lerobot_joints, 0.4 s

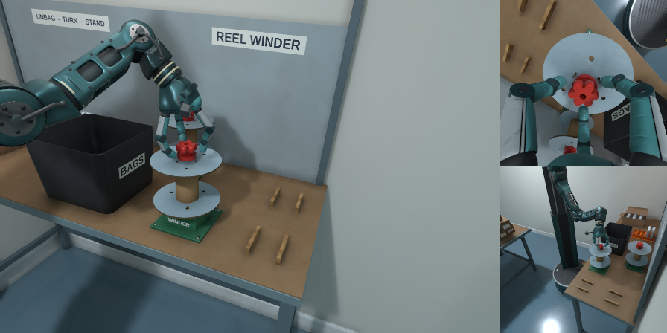R joints -29 29 89 -38 -91 -124, 555 178 221, 12 2 -99, -81 58 -9, 63, tips 0 -40 152, 34 20 152, -34 20 152. Torso joints 797. Base. Camera 389 -454 514, 42 78 -46, 89 -44 8
{"j1.pos": -29.0, "j2.pos": 29.4, "j3.pos": 88.7, "j4.pos": -37.9, "j5.pos": -90.7, "j6.pos": -123.8, "grip.pos": 42, "thumb_x.pos": 0.0, "thumb_y.pos": -39.8, "thumb_z.pos": 152.0, "index_x.pos": 34.2, "index_y.pos": 19.7, "index_z.pos": 152.0, "middle_x.pos": -34.1, "middle_y.pos": 19.7, "middle_z.pos": 152.4, "t1.pos": 796.8, "forward.pos": 0.0, "left.pos": 0.0, "turn_left.pos": 0.0}

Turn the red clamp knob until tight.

{"j1.pos": -27.6, "j2.pos": 34.1, "j3.pos": 82.7, "j4.pos": -35.0, "j5.pos": -94.6, "j6.pos": -127.2, "grip.pos": 42, "thumb_x.pos": 0.0, "thumb_y.pos": -40.0, "thumb_z.pos": 152.1, "index_x.pos": 34.4, "index_y.pos": 19.7, "index_z.pos": 152.0, "middle_x.pos": -34.3, "middle_y.pos": 19.8, "middle_z.pos": 152.4, "t1.pos": 796.8, "forward.pos": 0.0, "left.pos": 0.0, "turn_left.pos": 0.0}
